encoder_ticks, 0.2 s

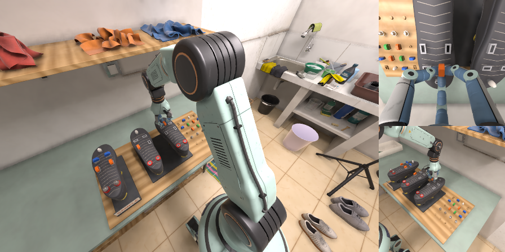R joints 1 24 92 0 58 -62, 508 -13 202, -2 0 -100, 50 87 -1, 8, tips 0 -13 145, 10 6 145, -10 5 144. Torso joints 285. Base. Camera 35 163 714, 53 -40 -75, -60 -80 0
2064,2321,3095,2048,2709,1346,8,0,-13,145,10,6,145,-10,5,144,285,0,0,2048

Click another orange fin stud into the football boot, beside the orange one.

1995,2302,3128,2045,2704,1417,0,0,3,136,-12,-7,129,11,-6,130,285,0,0,2048
